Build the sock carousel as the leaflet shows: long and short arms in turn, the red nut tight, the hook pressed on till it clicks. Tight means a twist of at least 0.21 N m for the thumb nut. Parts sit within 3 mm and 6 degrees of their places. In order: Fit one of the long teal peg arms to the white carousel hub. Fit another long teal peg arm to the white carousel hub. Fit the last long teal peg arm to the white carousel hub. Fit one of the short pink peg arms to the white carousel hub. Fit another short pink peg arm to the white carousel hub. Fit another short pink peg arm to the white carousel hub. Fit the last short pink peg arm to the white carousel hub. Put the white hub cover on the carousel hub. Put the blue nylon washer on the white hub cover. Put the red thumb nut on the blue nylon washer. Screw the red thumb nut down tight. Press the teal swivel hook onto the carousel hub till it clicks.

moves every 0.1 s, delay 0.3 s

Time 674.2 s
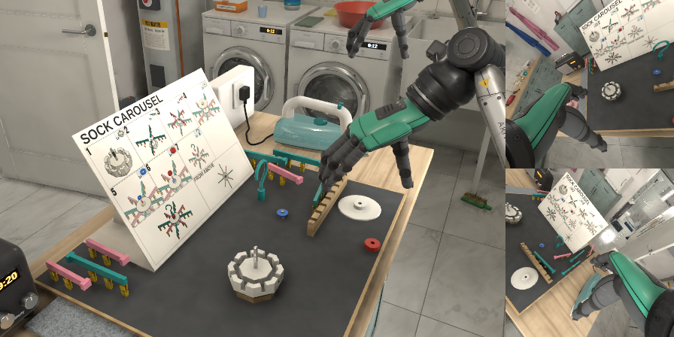C531 R569576506501600500400500510096t515488623i521606624m504606625r487607622l472604602e645591524 L542590395501600500599499490096t515512623i521394624m504394625r487393622l472396602e590592328

hold
B502501498
B507503492
B514506483
B520509475
B526511467
B532513461
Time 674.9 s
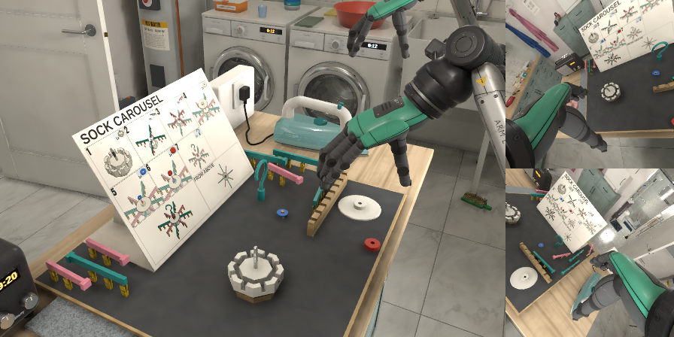C531 R570576508500600500401500511096t515488623i521606624m504606625r487607622l472604602e645591524 L541590397500600500599500488096t515512623i521394624m504394625r487393622l472396602e588592329

R499500500 L499500500 B536515456
B539516453
B540516451
B540516452
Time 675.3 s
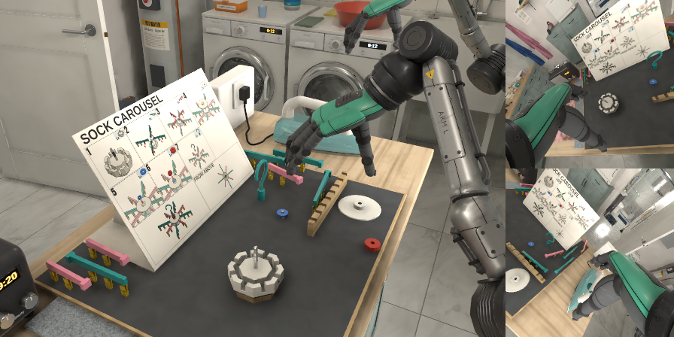C531 R568576515500600500403500523096t515488623i521606624m504606625r487607622l472604602e645591523 L526590408501600500597499477096t515512623i521394624m504394625r487393622l472396602e565592336

B538515454
B535514457
B531513461
B526511468
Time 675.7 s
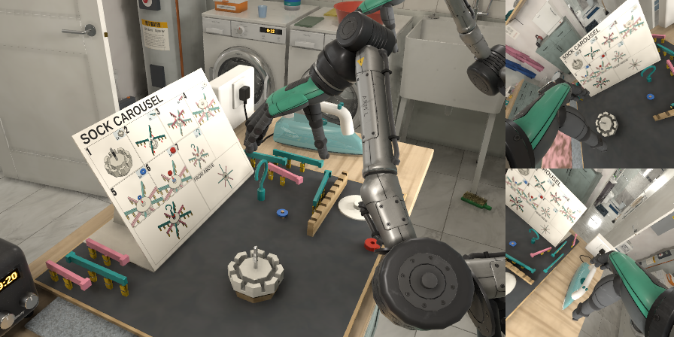C531 R567576524501600500407501536096t515488623i521606624m504606625r487607622l472604602e645591521 L511590424501600500593499463096t515512623i521394624m504394625r487393622l472396602e540592347

B520508476
B513506484
B506503492
hold
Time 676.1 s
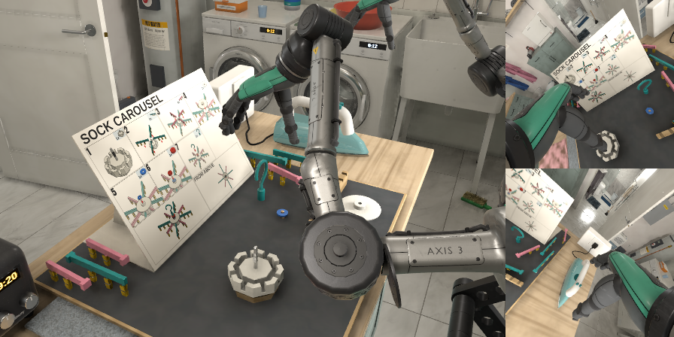C531 R568577530501600500411501545096t515488623i521606624m504606625r487607622l472604602e645591520 L502590437501600500589499455096t515512623i521394624m504394625r487393622l472396602e524592357

hold
hold
hold
hold
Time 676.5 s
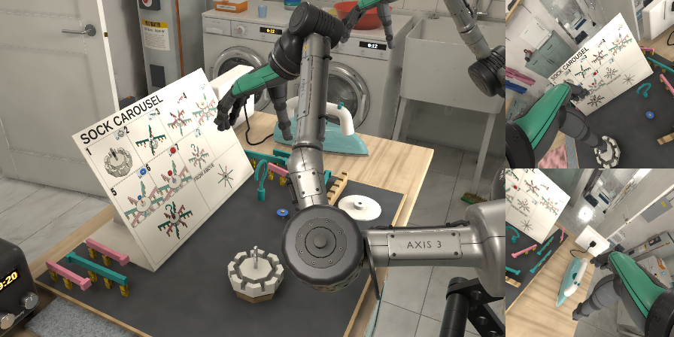C531 R569576531501600500411500546096t515488623i521606624m504606625r487607622l472604602e645591520 L502590438501600500588499453096t515512623i521394624m504394625r487393622l472396602e521592358

R499502500 L499502500e500505502
R500509500e499509501 L500509500e501517507
R500518500e498518502 L500519501e501531512
R499525501e499524502 L500526501499500499500e500538513
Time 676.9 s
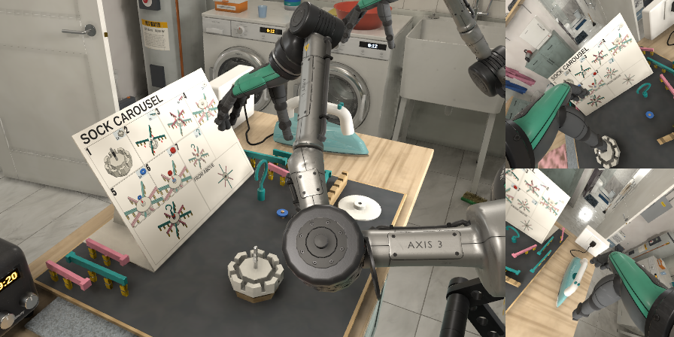C531 R568577531501600500411501546096t515488623i521606624m504606625r487607622l472604602e645591520 L501590438501600500589499453096t515512623i521394624m504394625r487393622l472396602e521592359

R498528501499500499500e499526503 L499528501e498535508
R499525500e500524503 L500525500500500500500e494526501
R502518499500500500500e498522503 L501517499e491518498
R503508498501500501500e496517504 L502508498e491511500
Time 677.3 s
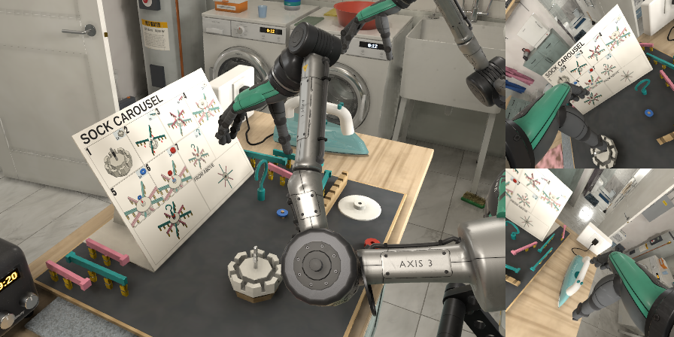C531 R568587532501600500411501546096t515488623i521606624m504606625r487607622l472604602e645601521 L501601439502600499588498453096t515512623i521394624m504394625r487393622l472396602e521606363

L502500499
R501498500
hold
R501501499
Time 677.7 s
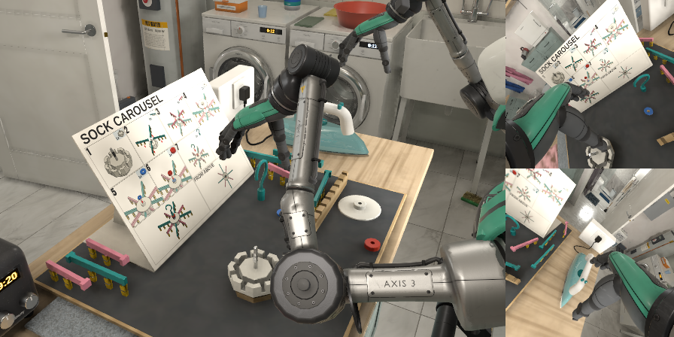C531 R568592531501600500411500546096t515488623i521606624m504606625r487607622l472604602e644607522 L502606438501600500589499454096t515512623i521394624m504394625r487393622l472396602e519611362

hold
hold
Ri501500500r500494501l500499500
Ri502500500m501500500r500467498l502482507
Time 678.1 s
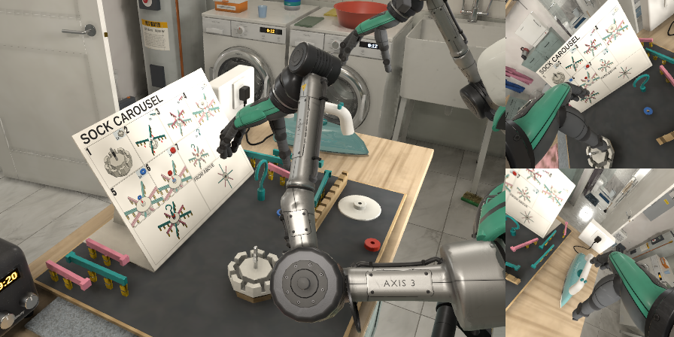C531 R569591531500600500411500546096t515488623i521606624m504606625r487607622l472604602e644607522 L502605438501600500589499454096t515512623i521394624m504394625r487393622l472396602e518611363

Rm502500500r502439474l505451500
Rr502446453l507438474
Ri501500500r504472453l505459454
Rl503486463
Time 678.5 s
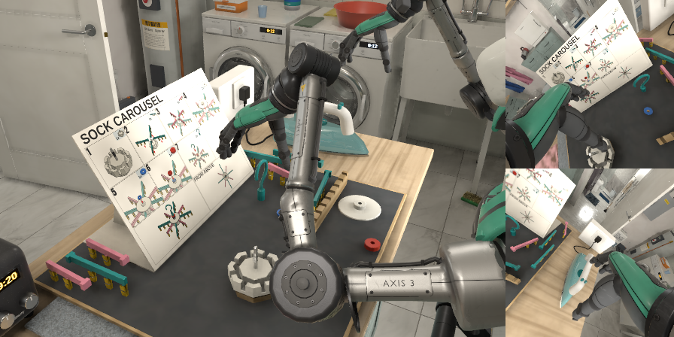C531 R569591531501600500411500546096t515488623i523605624m505606625r486567617l473580609e644607522 L502605438501600499589499454096t515512623i521394624m504394625r487393622l472396602e518611363

Rr500499492l500501483
Rr500500495l501500494
R499499498t500505501i500492501m500495500r500501496l501500496 L500497497500501501500t500495501i500505501m500505500r500505500l500503502
R497497493t500510501i500486501m500489500e498496501 L498493493500504501500t500490501i500510501m500511500r500511500l500508504e496491487
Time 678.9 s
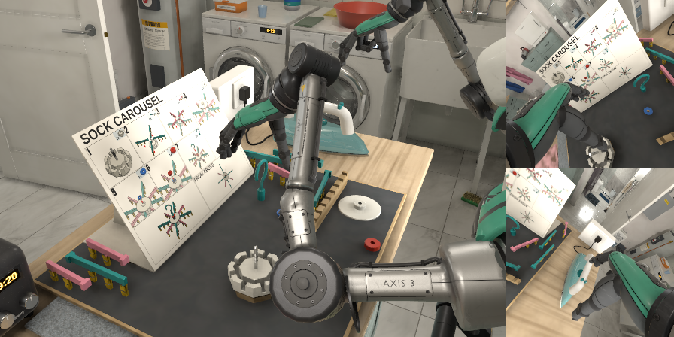C531 R568591531501600500411500546096t515488623i524605624m506606625r490540570l478538565e644607522 L502605438501600499589499454096t515512623i521394624m504394625r487393622l472396602e518611363

R492502484t500511501i500486500m500488500e503493501 L494492482501510500500t500489501i500512501m500512500r500512500l500509504e494487469
R485515473t500513500i500489500m500488500e512491501 L489497466500520500500t500487500i500512500m500512500r500512500l501508504e496488444
R479528464t500512500i500488500m500488500e515492500 L486504453500527500500t500488500i500511500m500512500r500512500l501506503e503496429
R477536459t500512500i500488500m500488500e506500500 L485509447501531499500t500488500i500511500m500512500r500512500l500510502e511505430
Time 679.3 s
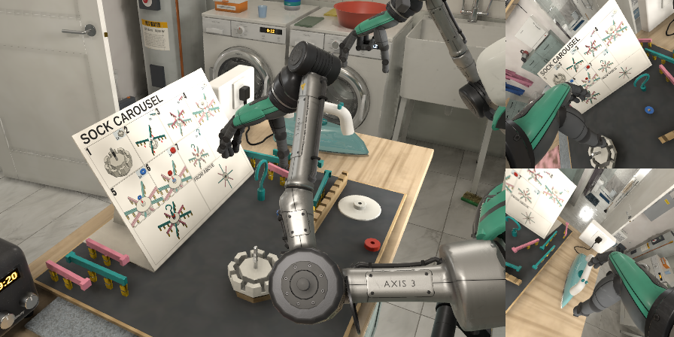C531 R568591529501600500411501546086t515495624i524594626m506598625r490540566l479539560e644606522 L501603437500600499587499450087t515504624i521403626m504402625r488401622l472401605e518610361

R477539459499498499500t500513500i500488500m501488500 L485511447501531499500t500489500i500511500m500512500r500512500l500510501
R477541461498496497500t500511500i500488500m501488500 L484513448500531500500t500491500i500504500m500501500r500505500l500507500
R477541462497495496500t500510500i500488500m500488500 L485512453500529500500t500501500i500501500m500501500r500501500l500501500
R477541461497495496500t500509500i500492500m500488500 L487510459500525499500t500499500i500502500m500503500r500502500l500504500
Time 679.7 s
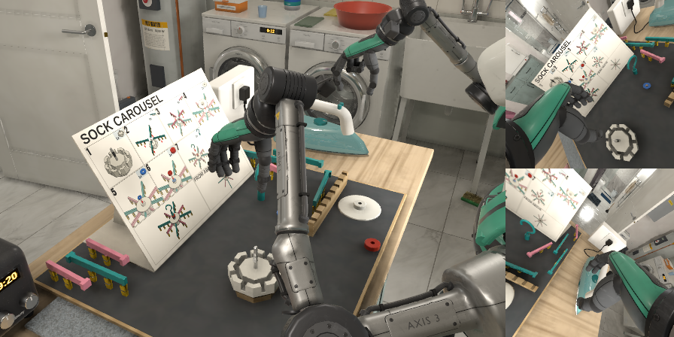C531 R558605512502600500411502545051t515512624i524577625m506581625r490540566l479539560e646606522 L495606415500600500557500418054t515488624i521419626m504419625r488419622l473415609e521609329

R478540461498495496500t500510500i500495500m500493500 L491507468500518499500t501489498i500508499m500505499r500502500
R478540463498496496500t500509500i500497500m500495500 L494505478500512500500t500499500i500502500m500501500l500501500
R481537466499496496500t500503499i500496499m500497499 L496504488500508500500t500501500m500501500l500501500
R484532472499497497500t501513496i499491498m499491497r500500498l500501498 L498502495
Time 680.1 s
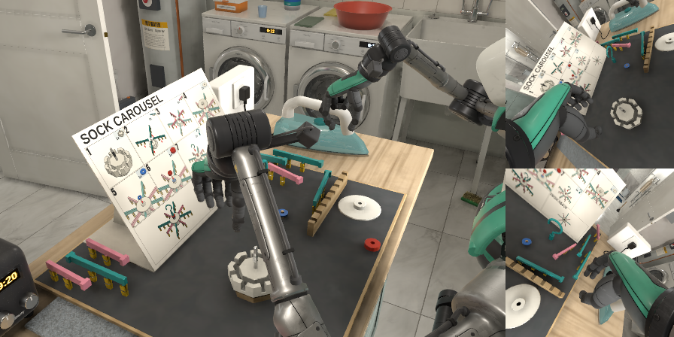C531 R550620498507600497408508540028t515523624i524566625m506567625r490540566l479539560e638612521 L490610399501600500527500404048t515485624i521422626m504422625r488422622l473419609e526611318

R488525480499497498500t499500500i500499500m500499500r500500499l500501500 Ll500501500
R493519488t500507498i500498499m500497499r500500499l500500499
R498512494t500495502i501504501m500503502r500500501l500500501
R500505498t500497501m500502501
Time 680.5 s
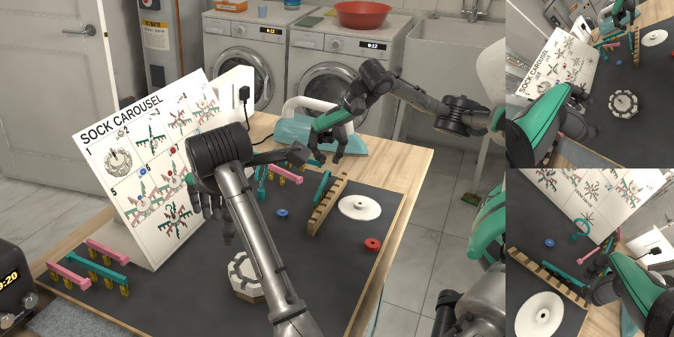C531 R543636484513599496407514534009t515535622i523558624m506560624r490540565l479540559e626621516 L489611395501600500517500402045t515483624i521423626m504423625r488422622l472421609e528611314

Ri500503501l500500501
hold
hold
hold
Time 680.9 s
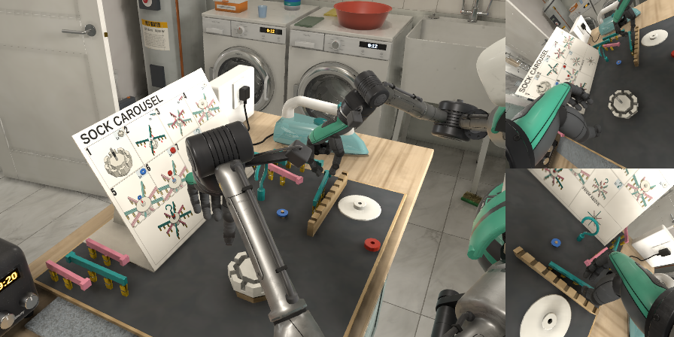C531 R542639482513599495407514533016t515531624i524562625m506563625r490540566l478539560e626623516 L489611395501600500517500402045t515483624i521423626m504423625r488422622l472421609e528611314

hold
hold
R500499501
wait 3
R500504500
R499509500
R499514500
R499516500
R500515500
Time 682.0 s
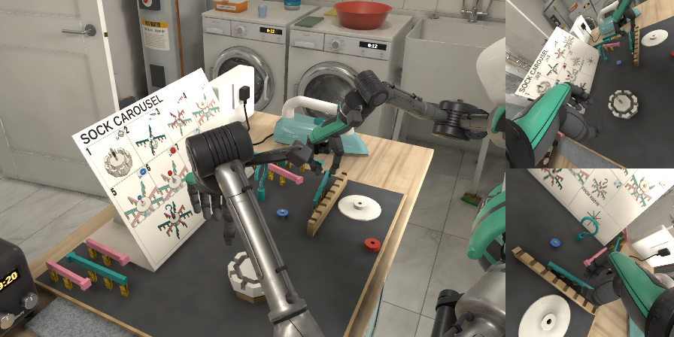C531 R542640483513599495407514533017t515531624i524562625m506563625r490540566l478539560e626623516 L489611395501600500518500402045t515483624i521423626m504423625r488422622l472421609e528611314

R500511500t500502500i500498500m500497500
R500507500t500504500i500495500m500495500
R500503500m500495500
R500501500t500504500i500495500m500495500
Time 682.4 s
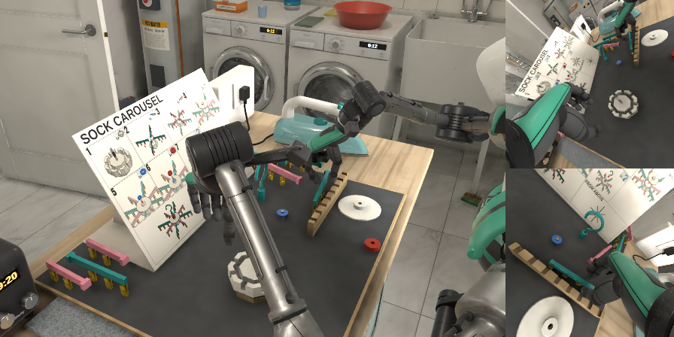C531 R541646483513599495407514533017t515531624i524562625m506563625r490540566l478539560e628625515 L489611395501600500518500402045t515483624i521423626m504423625r488422622l472421609e528611314

Rt500503500i500495500m500495500
Rt500503500i500495500m500495500
Rt500504499i499498499m500498499
R501498500t501514495i498495497m500495496r500500498l501500498
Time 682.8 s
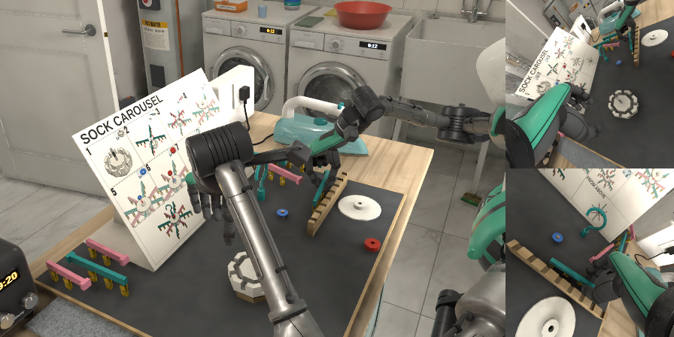C531 R541648483513599495407514533007t515535624i524557626m506557626r490540566l478539560e629625515 L489611395501600500518500402045t515483624i521423626m504423625r488422622l472421609e528611314

R501495500t503523490i498491495m499491494r500500497
R500489500t503524490i498489495m499489494r500500497l501500497
R500483500i498488495r500500497
R500478500r500500497l501500498
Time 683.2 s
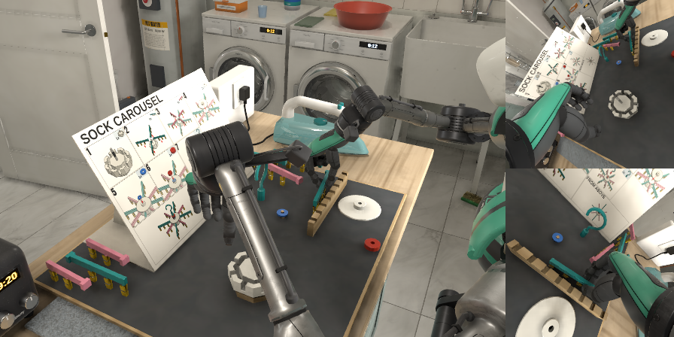C531 R541647483513599495407514533005t515536624i523555625m506555625r490540566l479539559e629625515 L489611395501600500518500402045t515483624i521423626m504423625r488422622l472421609e528611314

R500477500r500500497l500500498
R500481499r500500497l500500498
R500486500
R500492500r500501497l500501498
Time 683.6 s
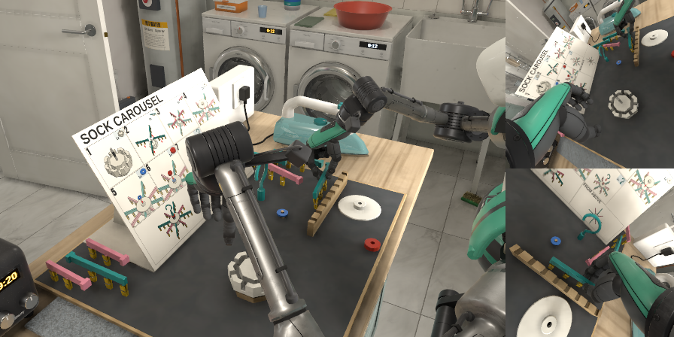C531 R541641483513599495407514533003t515538623i524555625m506555625r490540562l479539556e626623515 L489611395501600500518500402045t515483624i521423626m504423625r488422622l472421609e528611314

hold
hold
Rr500501499l500501498
R500499499
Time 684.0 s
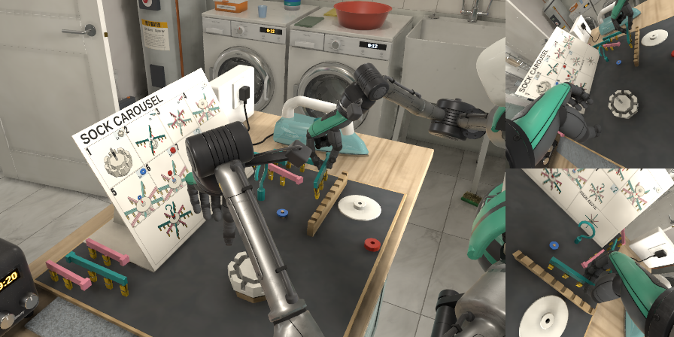C531 R541635483513599495407514533003t515538623i524555625m506555625r490540558l479540553e624622516 L489611395501600500518500402045t515483624i521423626m504423625r488422622l472421609e528611314

R499492496500499500500
R498486489500495501500r499501499e490494500
R493487471500486502500e482496496
R488493453500477502500
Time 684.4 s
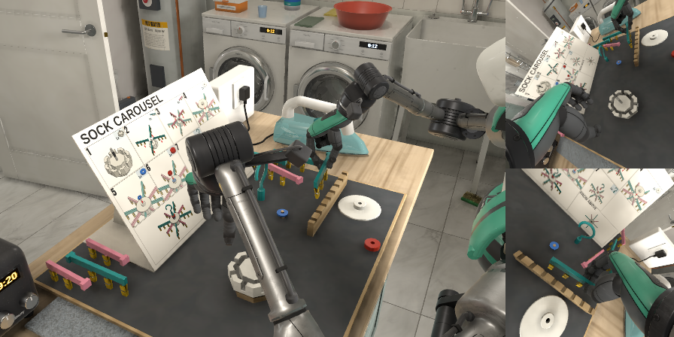C531 R541634482513599496407514533003t515538623i524555625m506555625r490542557l478541551e623621516 L489611395501600500518500402045t515483624i521423626m504423625r488422622l472421609e528611314

R484499443500472503500
R484504440500471503500
R484507440499470503500
R485508440499470503500
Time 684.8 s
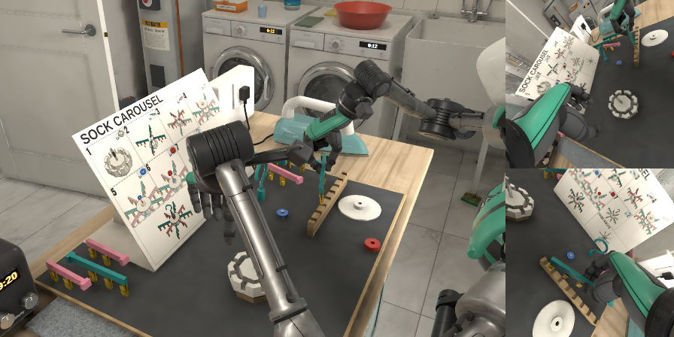C531 R537631466511599499401511505003t515538623i524555625m506555625r490542556l478541551e613622512 L489611395501600500518500402045t515483624i521423626m504423625r488422622l472421609e528611314

R485508440498470504500
R485508439498470504500
R484508440498470503500
R484509440497470503500
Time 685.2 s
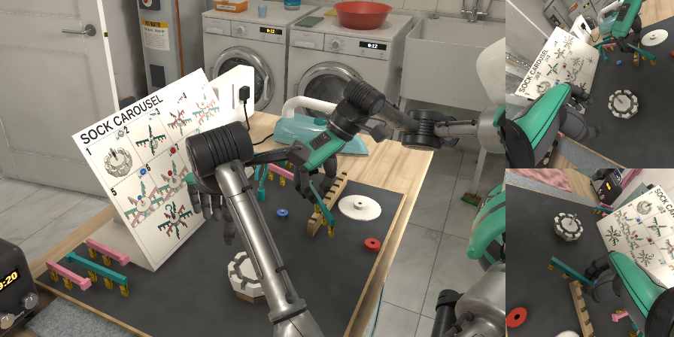C531 R531633444508600502406508468003t515538623i524555625m506555625r490542556l478541551e603624506 L489611395501600500518500402045t515483624i521423626m504423625r488422622l472421609e528611314

R484509441497471502500
R485509444497472502500
R487509452497476502500
R490509461497481502500
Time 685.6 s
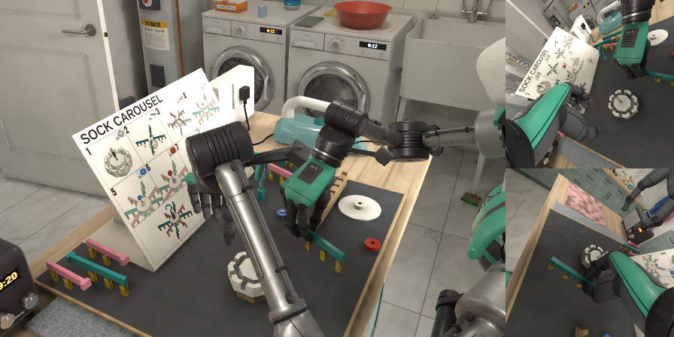C531 R524637416503600501431503427003t515538623i524555625m506555625r490542556l478541551e588626490 L489611395501600500518500402045t515483624i521423626m504423625r488422622l472421609e528611314

R494508475498488501500
R497507488499494501500
R499505497
R500502500499499500500
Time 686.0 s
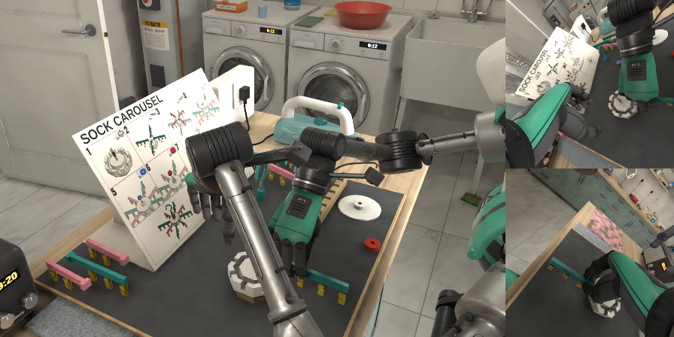C531 R520641399501600499454500411003t515538623i524555625m506555625r490542556l478541551e580625478 L489611395501600500518500402045t515483624i521423626m504423625r488422622l472421609e528611314

hold
hold
R498500501501502501500
R497501501501504501500
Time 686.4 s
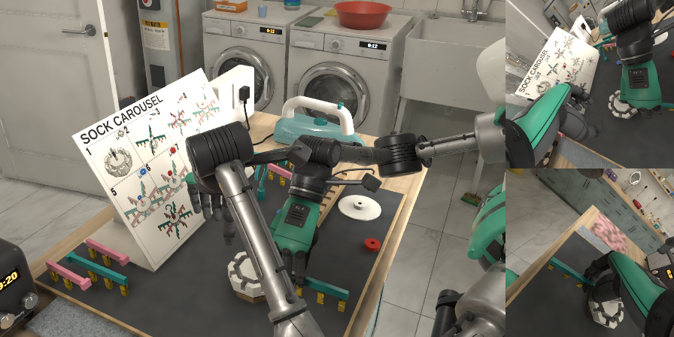C531 R520642398501600498457499410003t515538623i524555625m506555625r490542556l478541551e580626478 L489611395501600500518500402045t515483624i521423626m504423625r488422622l472421609e528611314

R498503501501503501500
R499505501
R500507500
R500508500
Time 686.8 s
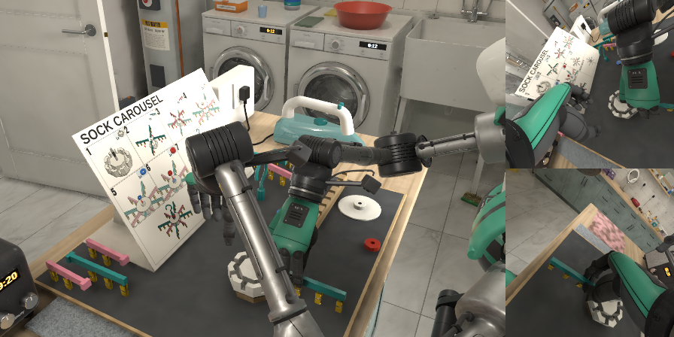C531 R519642398500600499454499411003t515538623i524555625m506555625r490542556l478541551e580626478 L489611395501600500518500402045t515483624i521423626m504423625r488422622l472421609e528611314

R501508500
R501507500
R500504500
R500502500
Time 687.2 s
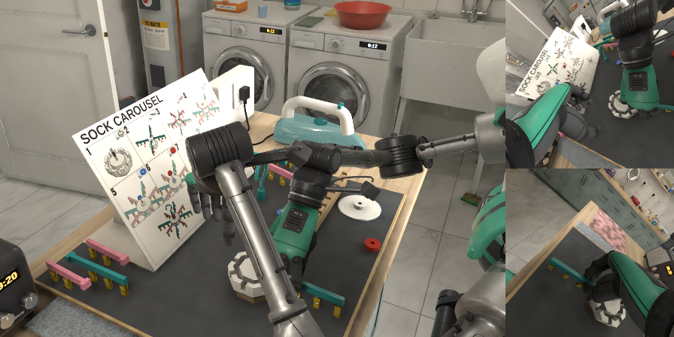C531 R519646399500600499453499412003t515538623i524555625m506555625r490542556l478541551e581628478 L489611395501600500518500402045t515483624i521423626m504423625r488422622l472421609e528611314

R500501499
R500500498
R499499498
hold
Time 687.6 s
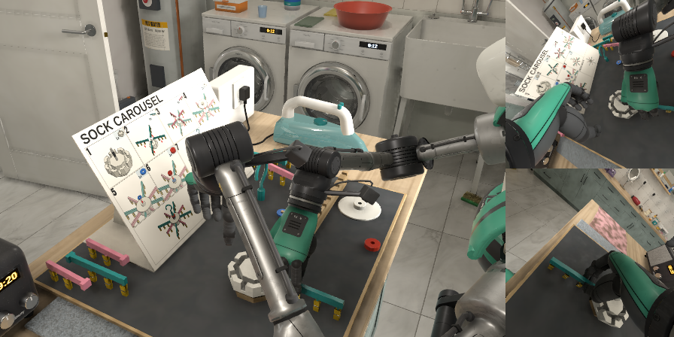C531 R519647399500600499453499412003t515538623i524555625m506555625r490542556l478541551e582628478 L489611395501600500518500402045t515483624i521423626m504423625r488422622l472421609e528611314

R500499499500501500500
R500499499
hold
hold
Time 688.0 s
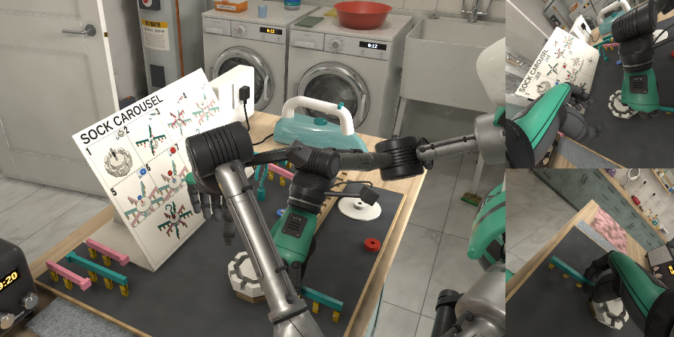C531 R518647398500600499453499412003t516538623i524555625m506555625r490542556l478541551e581628477 L489611395501600500518500402045t515483624i521423626m504423625r488422622l472421609e528611314

Lt500501500i500498500m500499500
Lt500507501i501491501m500495501r500506498l500501500
Lt500517501i502481501m501486501r501523488l503516497
Lt500524500i502479500m502477501r502534468l505533484
Lt500521498i502482498m502477500r502528453l506536463
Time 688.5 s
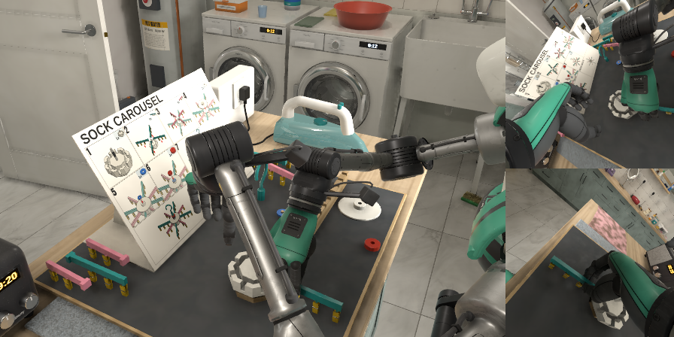C531 R518647398500600499453499412003t516538623i524555625m506555625r490542556l478541551e581628477 L489611395501600500518500402050t515485624i521420626m504422625r488424621l472421609e528611314

Lm501485499r502513463l504522457
Li500496499r501503483l501507473
Li500497499r500500496l500500490
Lr500500498
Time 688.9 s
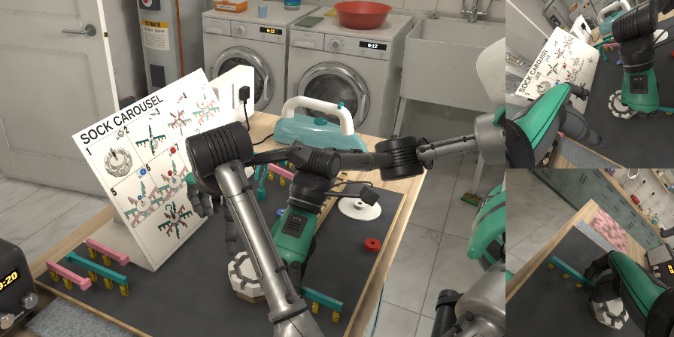C531 R518647398500600499453499412003t516538623i524555625m506555625r490542556l478541551e581628477 L489611395501600500518500402096t515511623i524397625m506396626r490460574l479461573e528611314

R500500500500500499500t501511496i499494498m499495498 Lt500496501i500506501m500505500r500499496l500499496
R500499500499499498500t500499500i500499500m500499500 Lt500490501i500511501m500511499
R500499500498499497500i500501500m500501500 Lt500488501i500512501m500511500
Rt500499500i500502500m500502500 Lt500488500i500511500m500511500
